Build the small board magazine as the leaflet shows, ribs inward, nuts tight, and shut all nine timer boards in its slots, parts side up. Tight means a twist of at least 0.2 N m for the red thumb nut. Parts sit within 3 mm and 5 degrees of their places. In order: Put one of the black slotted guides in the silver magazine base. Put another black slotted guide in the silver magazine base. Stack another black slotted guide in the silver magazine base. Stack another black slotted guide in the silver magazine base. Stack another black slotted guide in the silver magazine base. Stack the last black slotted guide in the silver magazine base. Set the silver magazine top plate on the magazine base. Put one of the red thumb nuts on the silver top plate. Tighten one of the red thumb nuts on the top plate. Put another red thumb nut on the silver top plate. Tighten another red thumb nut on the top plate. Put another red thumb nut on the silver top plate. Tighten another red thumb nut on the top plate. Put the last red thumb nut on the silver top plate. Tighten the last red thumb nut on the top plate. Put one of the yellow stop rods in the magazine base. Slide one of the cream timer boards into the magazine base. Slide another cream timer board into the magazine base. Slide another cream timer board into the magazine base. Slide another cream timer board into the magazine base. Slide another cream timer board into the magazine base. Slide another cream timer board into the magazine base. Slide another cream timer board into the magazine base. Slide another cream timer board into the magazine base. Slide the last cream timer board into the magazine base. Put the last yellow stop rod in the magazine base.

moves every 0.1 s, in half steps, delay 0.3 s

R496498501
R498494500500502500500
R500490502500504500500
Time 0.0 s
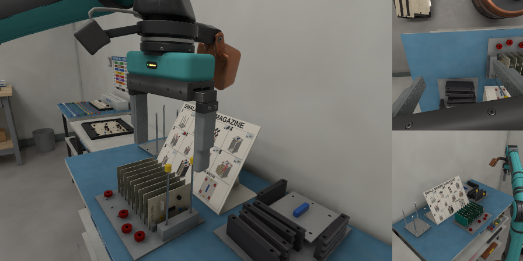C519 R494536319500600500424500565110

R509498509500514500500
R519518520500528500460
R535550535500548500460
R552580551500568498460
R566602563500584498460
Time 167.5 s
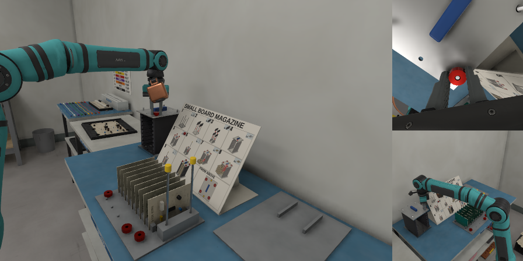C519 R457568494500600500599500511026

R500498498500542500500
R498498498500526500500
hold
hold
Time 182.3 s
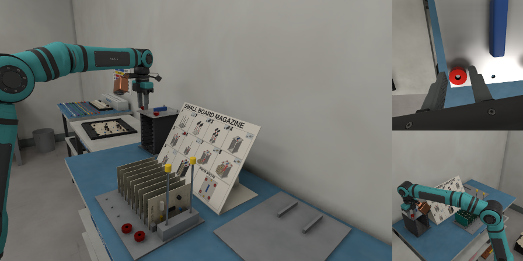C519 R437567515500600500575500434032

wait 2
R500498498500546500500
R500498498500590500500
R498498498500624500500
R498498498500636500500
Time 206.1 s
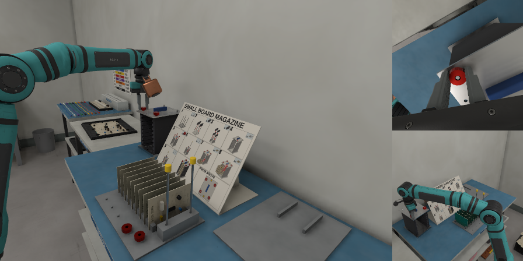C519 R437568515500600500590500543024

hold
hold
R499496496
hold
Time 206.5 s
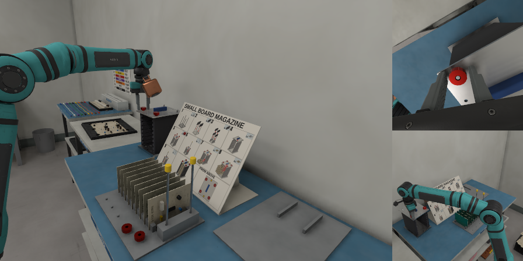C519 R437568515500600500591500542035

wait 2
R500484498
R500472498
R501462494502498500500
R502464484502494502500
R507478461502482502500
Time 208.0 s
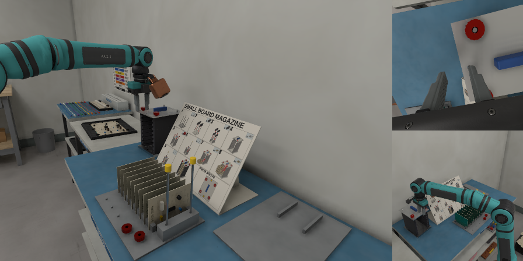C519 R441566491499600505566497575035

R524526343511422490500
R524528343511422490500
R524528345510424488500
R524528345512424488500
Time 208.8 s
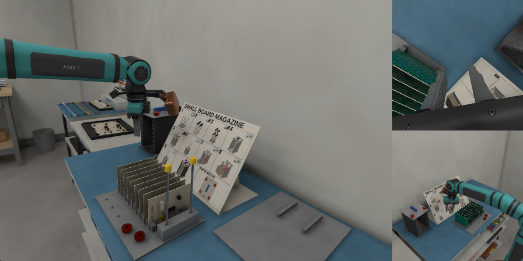C519 R450576440496598518483482597035

R524526345512424482500
R524526345512424482500
R524528345511426480500
R524528345511426480500
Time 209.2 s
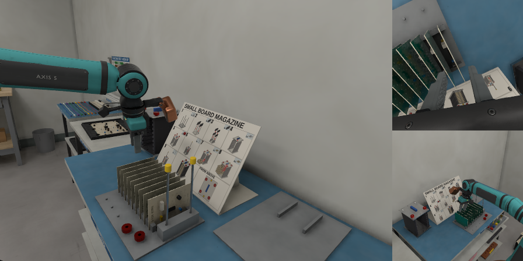C519 R455581415496597524442478578035

R527528347513426478500
R533536350513424478500
R542548357513424478500
R550562372511428478500
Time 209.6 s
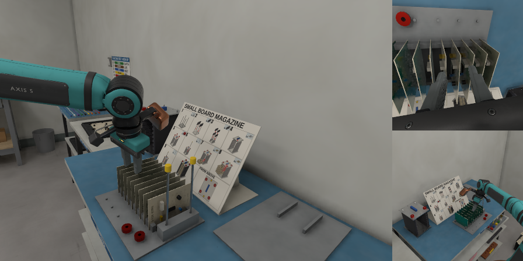C519 R459585389495595529412482545035

R551572392509436479500
R542580425508450483500
R530584457504464487500
R516572484503478492500
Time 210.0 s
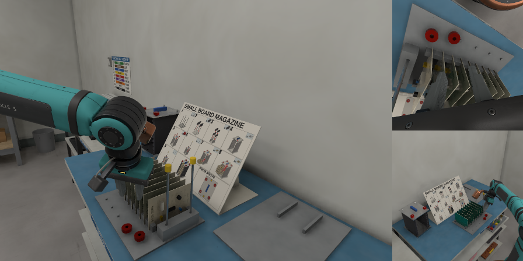C519 R466594367494593535400492503035

R506554499
R499530504
R499512504
hold
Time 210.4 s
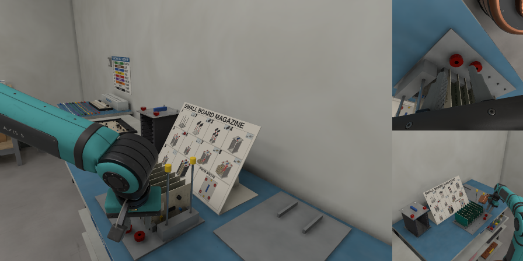C519 R471607360493593537402500482035

hold
hold
hold
hold
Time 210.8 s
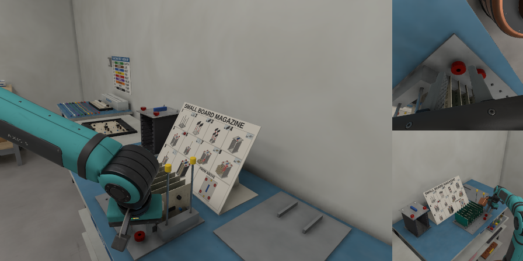C519 R471610360493593537402500482035

R496498501
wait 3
R497508505
R495520509
R494530513
R494530513
R495520509
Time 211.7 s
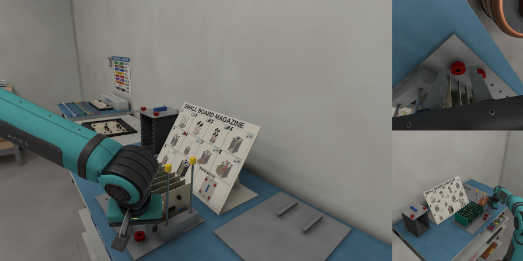C519 R471611361493593537402500482035

R497510505
hold
hold
hold
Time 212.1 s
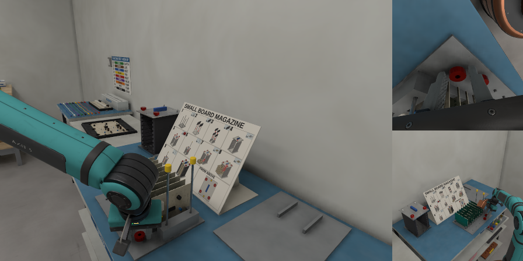C519 R470615363493593537402500482035

R498498500500500500480
hold
hold
hold
hold
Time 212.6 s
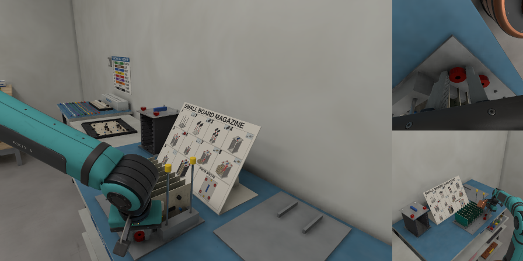C519 R470616363493593537402500482025

hold
R497484494
R499468490
R500436484
R501406480
R501380482500498500500
R501366492498496500500
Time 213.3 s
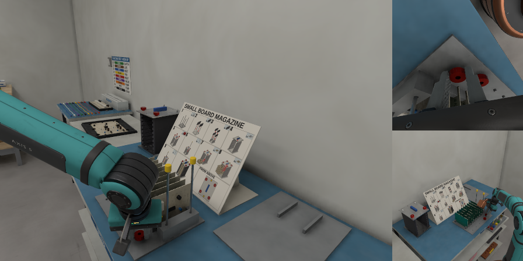C519 R470613362493593537402500482025

R499372520498490500500
R497388553498484498500
R493410592498478498500
R491430620496472499500
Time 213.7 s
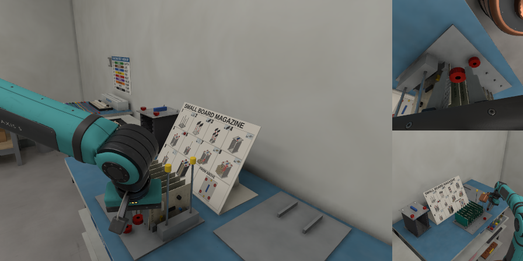C519 R471594359493593536402500481025

R490442641496468499500
R489448649498466498500
R490448653500466498500
R490450653500466498500
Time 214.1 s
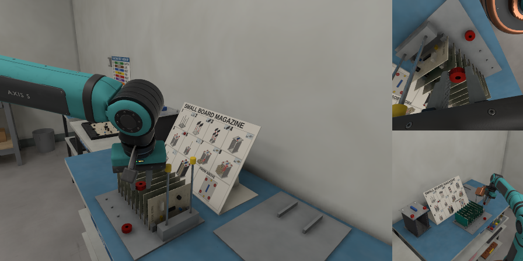C519 R470579374489594533405500468025

R492452655500466498500
R494456656500466500500
R496460658500466500500
R498464658500466500500
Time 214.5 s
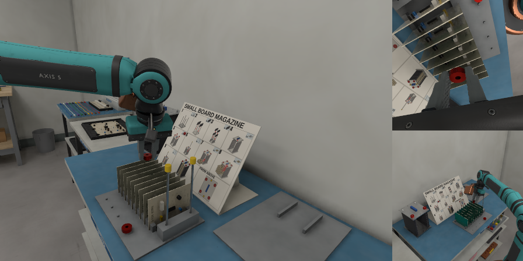C519 R469571399485595528413500451025

R502468657500464500500
R505470659502464502500
R508474658502464502500
R511478660502466502500
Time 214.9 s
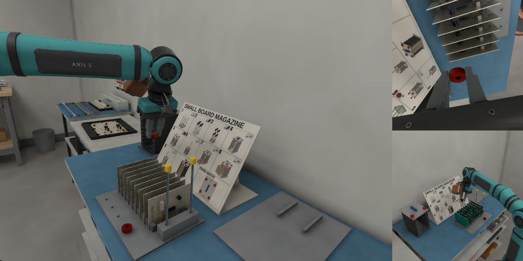C519 R469565425480595523424500435025

R513482660503466504500
R515486660503466504500
R519488659503466504500
R519492659503466504500
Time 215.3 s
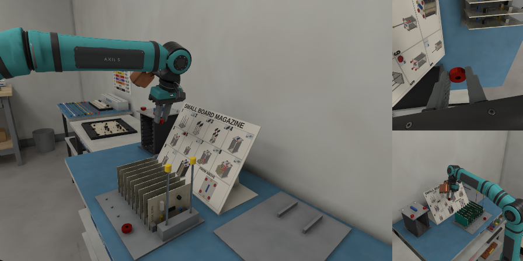C519 R471560450475595519439499421025

R519492659503466504500
R521492659503466504500
R520492657503466504500
R519494651505468505500
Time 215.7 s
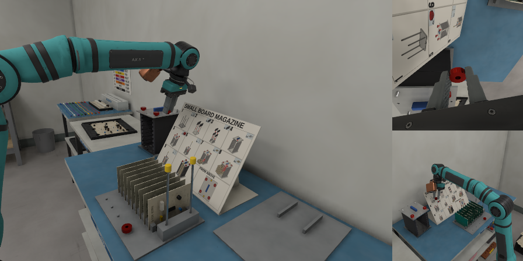C519 R474559477470594514455499410025

R515496631505472505500
R511498606503478506500
R508506570503484504500
R504514540
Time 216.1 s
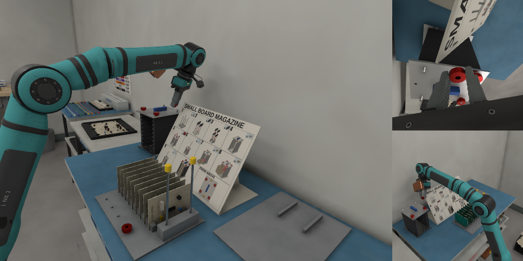C519 R478557502465593509473499404025

hold
R499506506
hold
hold
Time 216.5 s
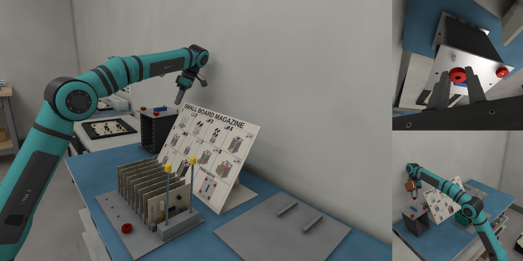C519 R479559514463593507482500402025

hold
hold
hold
hold
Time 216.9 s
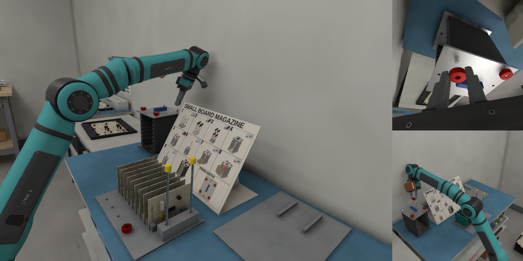C519 R479559514463593507482500402025

R499498496
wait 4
R498500498
R498502498
R498506498
R498510498
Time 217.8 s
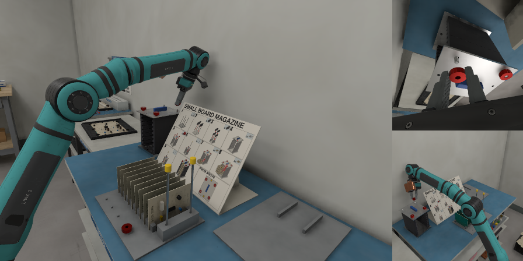C519 R479560514463593507482500402025

R498512498
R498512498
R498512498
R500512498
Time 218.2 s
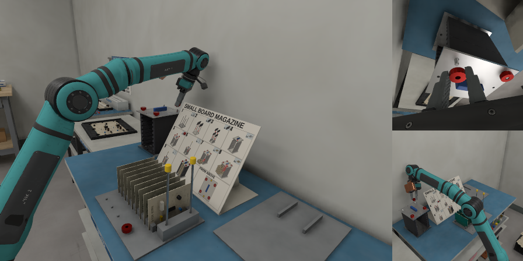C519 R479561514463593507482500402025

R500512498
R500512498
R498512498
R498512498
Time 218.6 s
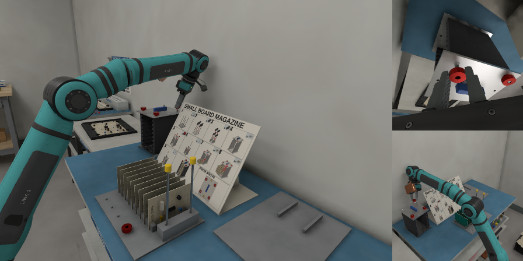C519 R479564514463593507482500402025

R498508498
hold
hold
hold
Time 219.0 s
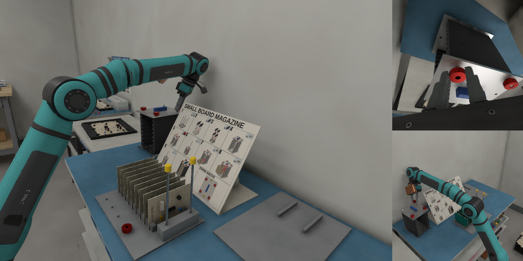C519 R479566514463593507482500402025

R498498498500498500515
R498498498500498500510
hold
hold
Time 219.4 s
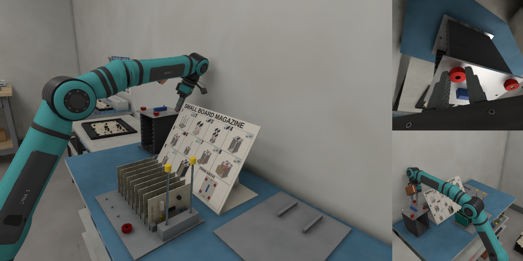C519 R479566514463593507482500402037

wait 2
R500498498503494495500
R500498498505484489500
R498498498509468480500
R498500498510450472500
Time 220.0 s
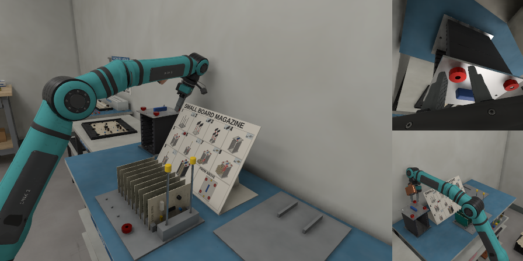C519 R479566514463593507482500402034

R498500498513428464500
R498500498510414458500
R498498498506414457500
R498498500503422461500
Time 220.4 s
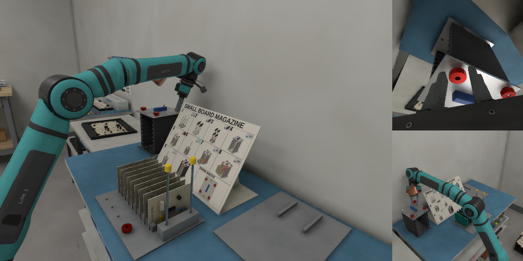C519 R479567514472596505503506400034

R500496498500442472500
R500498498499460480500
R500498498499478490500
hold
